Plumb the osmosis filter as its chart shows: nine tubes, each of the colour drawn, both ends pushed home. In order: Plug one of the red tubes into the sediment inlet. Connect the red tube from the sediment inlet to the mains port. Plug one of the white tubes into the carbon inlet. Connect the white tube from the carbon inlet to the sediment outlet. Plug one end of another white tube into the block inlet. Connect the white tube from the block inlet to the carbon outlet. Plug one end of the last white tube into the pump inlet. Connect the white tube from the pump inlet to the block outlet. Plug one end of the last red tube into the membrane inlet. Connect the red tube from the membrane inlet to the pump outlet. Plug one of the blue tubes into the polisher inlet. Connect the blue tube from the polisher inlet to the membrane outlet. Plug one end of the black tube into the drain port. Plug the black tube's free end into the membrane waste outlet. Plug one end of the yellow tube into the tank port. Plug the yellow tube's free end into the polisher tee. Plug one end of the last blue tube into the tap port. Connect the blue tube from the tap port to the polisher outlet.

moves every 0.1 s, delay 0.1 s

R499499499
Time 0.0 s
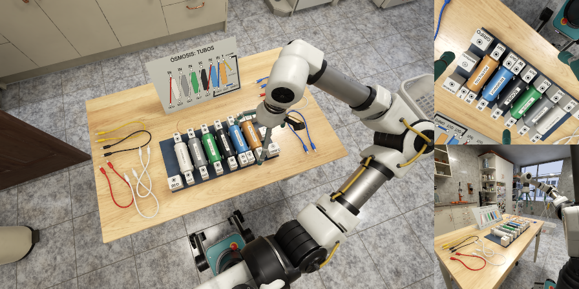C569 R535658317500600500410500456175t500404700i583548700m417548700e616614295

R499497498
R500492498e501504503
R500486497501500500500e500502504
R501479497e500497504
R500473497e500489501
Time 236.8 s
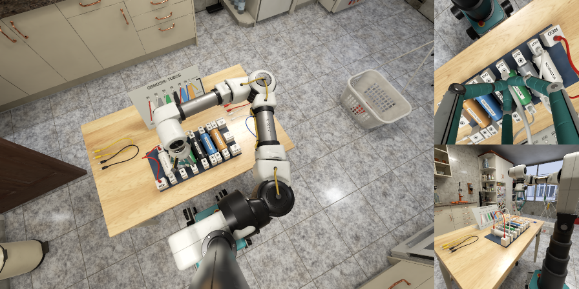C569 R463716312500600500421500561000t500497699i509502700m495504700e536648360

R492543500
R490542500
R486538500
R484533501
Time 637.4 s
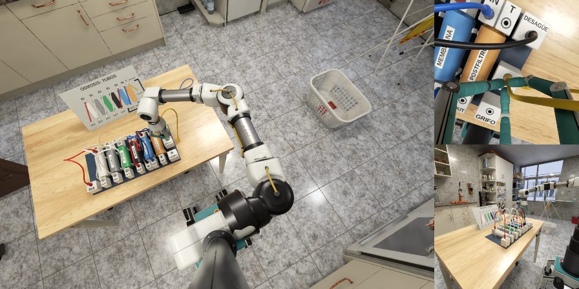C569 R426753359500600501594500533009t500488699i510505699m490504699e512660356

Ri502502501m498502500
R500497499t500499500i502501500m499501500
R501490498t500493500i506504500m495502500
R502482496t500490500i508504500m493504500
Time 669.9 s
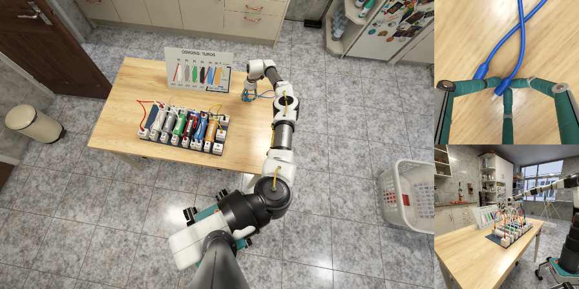C569 R547777435500600500502500400012t500484699i509508698m493507697e567674352

Rt500497500m497500500
Rt500497500i502500499m497501500
Rt500496501i503501500m496501501
Rt500496501i502501500
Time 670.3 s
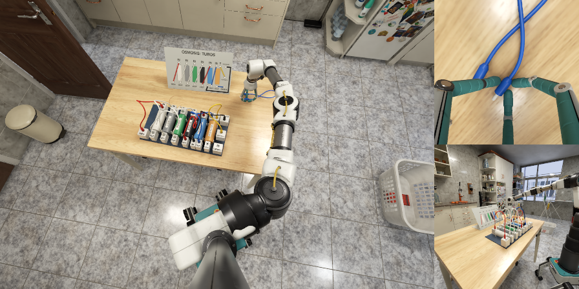C569 R547777435500600500502500400017t500482699i511509698m491508697e567674352

R499497498t500495500m499500500
R498494498t500495501
R498493498
Rt500501501i502500501m497501501
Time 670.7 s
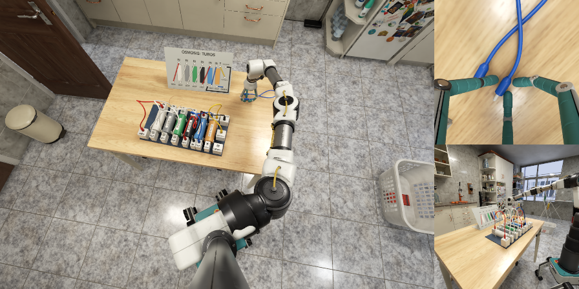C569 R547777435500600500502500400022t500478699i513510698m489509697e567674352

Rt500503500i504500501m495501502
Ri504500501m495501502
Rm496501501
hold
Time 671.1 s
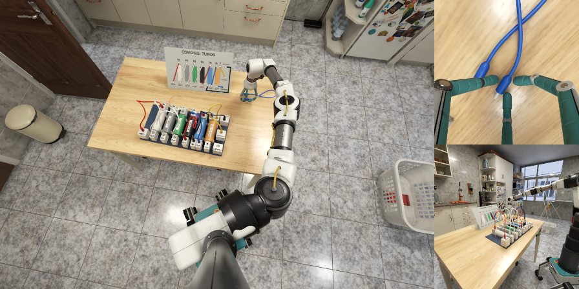C569 R547776435500600500502500400026t500479700i516510699m485510699e568673352

Ri501500500
R498499497501502500500
R496501496501503500500
R496502496
R497502497
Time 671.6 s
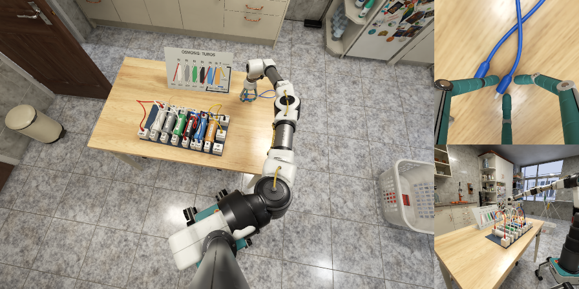C569 R547776435500600500500500400028t500480700i517510699m482511699e568673352

R499501498500501500500
hold
Rt500499500
Rt500503500i498499500m501498500
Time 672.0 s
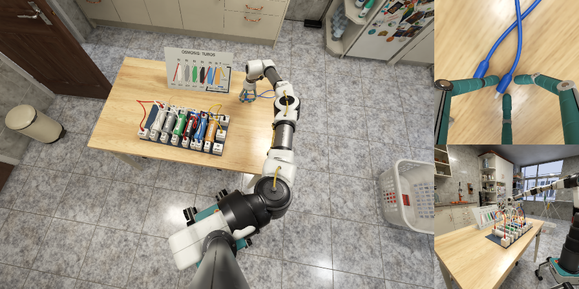C569 R546777435500600501499501400028t500480700i517510699m483511699e568674352

Rt500505500i497498500m503497500
hold
Rt500505500i497498500m504498500
Rt500501500i496498500m504498500
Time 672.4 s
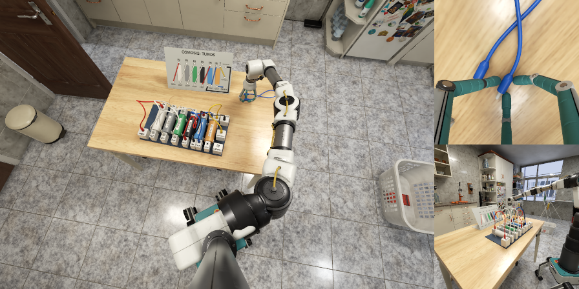C569 R546777435500600501499501400022t500483700i515509699m485509699e568674352

Ri500499500m501500500
Rt500507497i494496497m507495497
Rt500514495i487492494m515491494
Rt500518493i482489492m520488491
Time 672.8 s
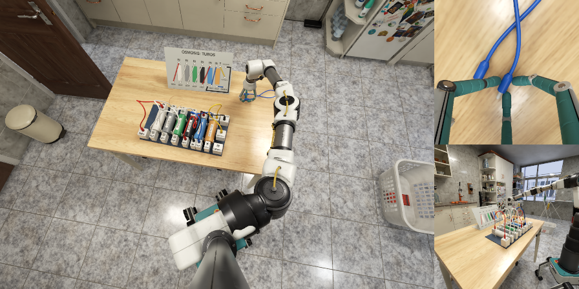C569 R546777435500600501499501400019t500484700i513508699m486508699e568674352

Rt500514495i489491496m514488494
Rt500512496i498493499m508489496
Rt500511497m507488496
Rt500512497m507487496
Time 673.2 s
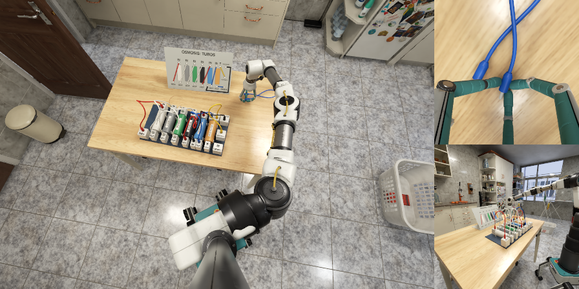C569 R546777435500600500499500400012t500485698i507507697m490509698e568674352

Rt500512496
Rt500514496i496491498m509486495
Rt500507498i497496499m505495498
Rt500499500i499500500m500502500
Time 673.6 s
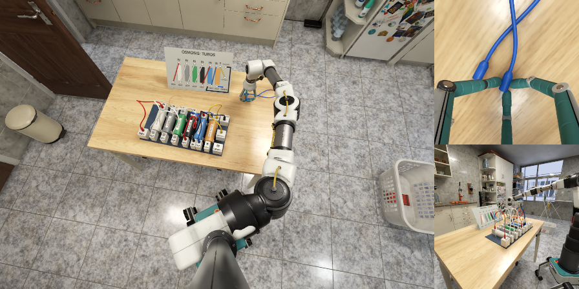C569 R546777435500600500499500400012t500485699i508507697m489506698e568674352

Ri500501500m499502500
Rt500498500i501500500m498502500
Rt500497500i502500500m498501500
Rt500496500i503500499m498501500
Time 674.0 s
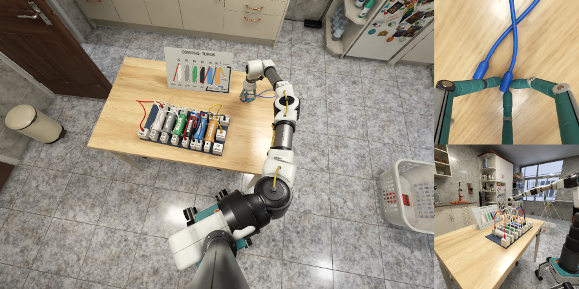C569 R546777435500600500499500400016t500484699i509509698m488509698e568674352

Ri503501499m498501500
Ri502501500m498501500
R500497498t500498500m498501500
R501495498
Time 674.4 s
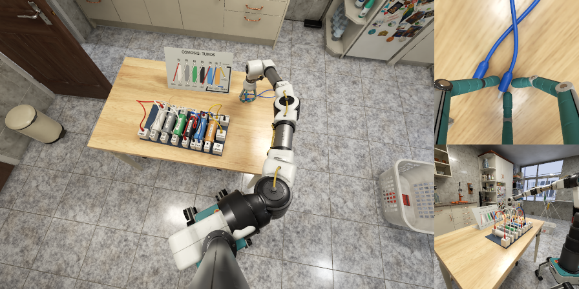C569 R546777435500600500499500400021t500481698i512509697m486510698e568674352

R502494498t500498501
Rt500500501i503501501m499500501
Ri504501501m498500501
R499497498i505501501m498500501
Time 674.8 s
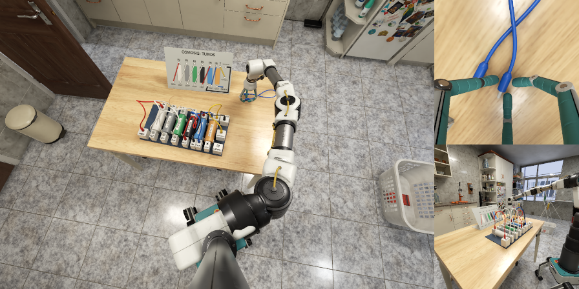C569 R547777435500600500499500400024t500479699i513510698m484511699e569673352

R499497498i503500501
Ri502500501m499500500
Rm499500500
hold
R500498498500497500500
R502499498500491500500
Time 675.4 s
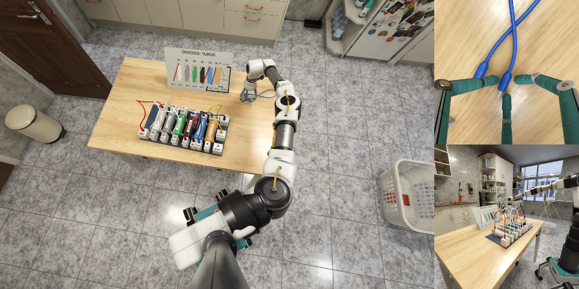C569 R547776435500600500499500400028t500480699i518510699m483510699e569673352

R503500498500488500500
R503502497500489500500
R501502497500493500500
hold
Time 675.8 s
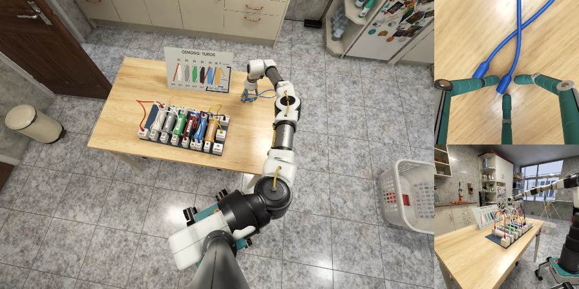C569 R548777435500600500511500401028t500480699i518510699m482510699e569674352

hold
Ri501500500
Rt500505500i496498500m504498500
hold
Rt500505500
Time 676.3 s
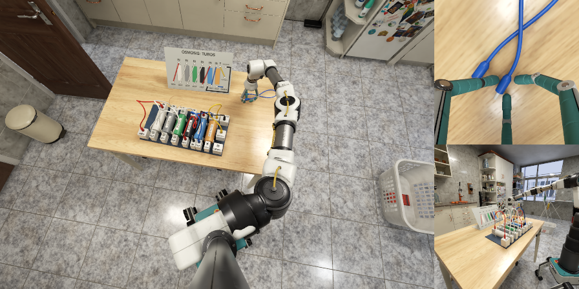C569 R548777435500600500512500401027t500480699i517510699m483510699e568674352

R500500498t500505500i496498500m504497500
Rt500500499i496497500
Rt500503499i497498499m502498499
Rt500509497i490493496m509494496
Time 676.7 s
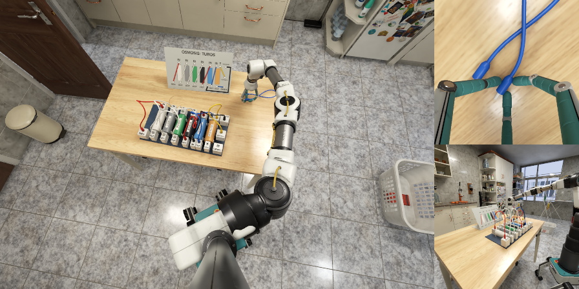C569 R548777435500600500513500401019t500484700i514509700m487508700e568674352

Rt500517495i484489493m516491493
Rt500518494i482487492m517489493
Rt500519494m512490495
Rt500517494i486486493m507489496
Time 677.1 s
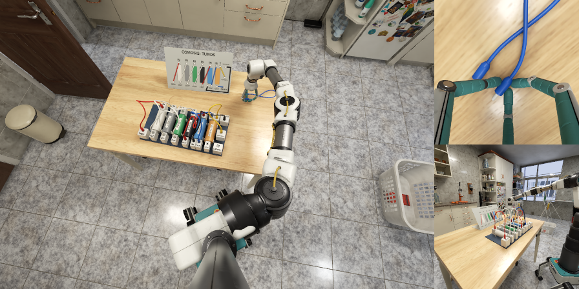C569 R548777435500600500513500401011t500485699i509508698m495507697e568674352

Ri491487495m504488497
Ri492486495m503488497
hold
R500498497t500518494i493485495m503487497
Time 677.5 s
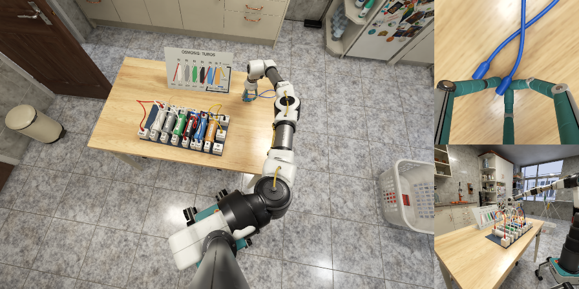C569 R548777435500600500513500401009t500485699i506507697m496507696e568674352

R500493496500499500500
R499486494500498500500i494485495m502487497
R499477489500495500500
R499470483500492500500t500519493i494485495m500487498
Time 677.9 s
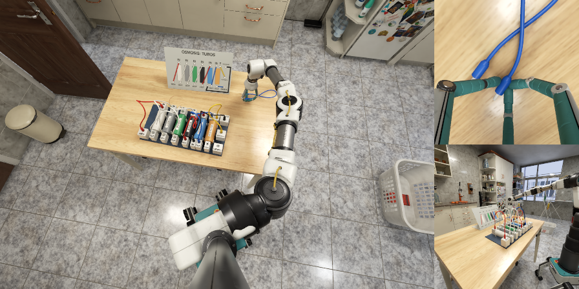C569 R548774434500600500515500401008t500484699i507506697m496506696e572672351

R499466474500488500500
R497464465500484500500i495484496m499487498
R496465455500480500500e543475481
R495467447499477500500
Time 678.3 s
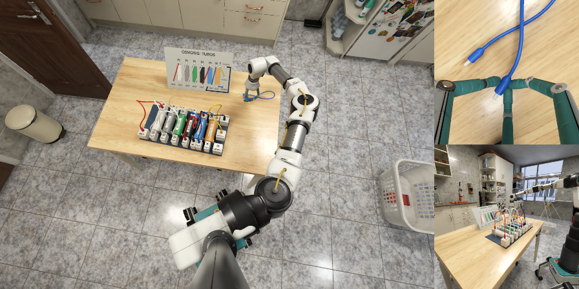C569 R547765426500600501528501404008t500483699i506505697m495505696e581665348

R495473439499475500500i496485496m498487499
R494478434500475499500
R492482431502476497500
R489484429504478495500
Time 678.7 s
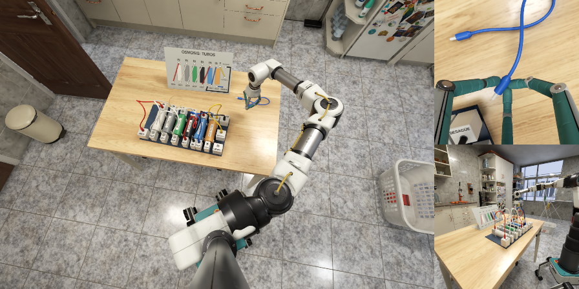C569 R545756404501600502557501418008t500483699i506505697m495504697e600657336

R486486428507480492500
R484489428510482489500
R480491429514484486500
R477494432517487483500
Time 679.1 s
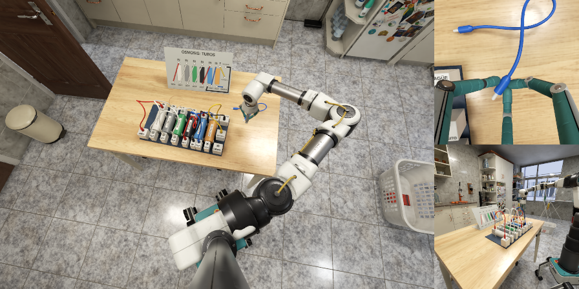C569 R541752384509599512572502431008t500483699i506505697m495504697e607656330

R473495436520490482500e479501521
R470497442522492482500e458506537
R467498449523494482500e436510551
R465500456523495483500t500521492i497486496
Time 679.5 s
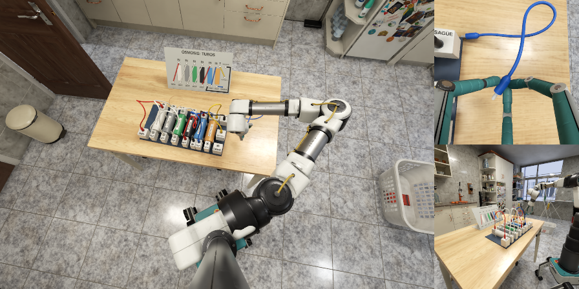C569 R534751365526589536580501440008t500483699i506505697m495504697e601656336

R461501464523496484500e394523554
R458502470522497485500e379521546
R456504477519498486500e368506535
R456505484516499488500e369494520
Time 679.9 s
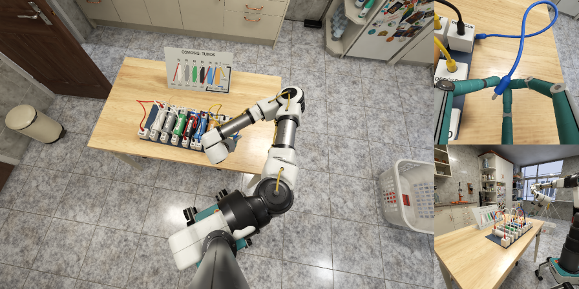C569 R522750355539571559583501444008t500483699i506505697m495504697e568663354

R459504492513499491500e389489506
R463504496510499493500e415492498
R470504499506499496500e443495494
R477504500503500498500e462496494
